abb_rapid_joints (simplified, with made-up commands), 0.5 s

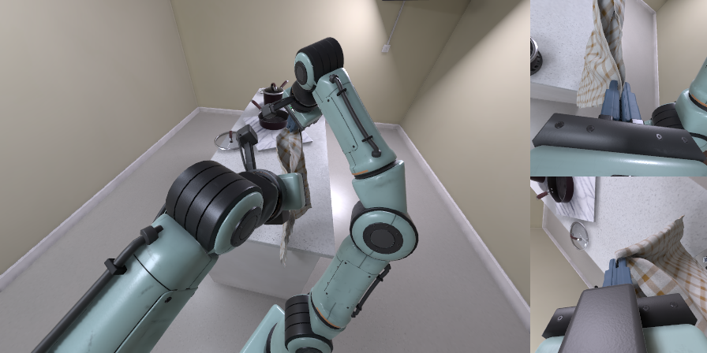R joints -35 -14 -25 58 -52 96 85, 269 -476 1367, 41 -41 -81, -85 14 -50, 2. L joints -48 21 41 74 -22 58 -146, 130 -279 1356, 11 -78 -62, -81 -42 39, 7. Torso joints 332. Camera 10 -61 1623, 48 -54 -69, -75 -67 0
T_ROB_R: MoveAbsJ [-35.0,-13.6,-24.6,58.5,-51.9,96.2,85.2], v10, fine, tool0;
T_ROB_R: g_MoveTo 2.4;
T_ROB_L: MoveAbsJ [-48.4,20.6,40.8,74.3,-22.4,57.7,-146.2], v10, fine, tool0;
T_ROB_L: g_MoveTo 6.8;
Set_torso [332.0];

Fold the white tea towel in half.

T_ROB_R: MoveAbsJ [-34.5,-13.3,-24.4,57.7,-52.7,93.6,88.7], v10, fine, tool0;
T_ROB_R: g_MoveTo 0.0;
T_ROB_L: MoveAbsJ [-48.4,21.0,40.5,73.2,-23.4,56.2,-146.5], v10, fine, tool0;
T_ROB_L: g_MoveTo 5.5;
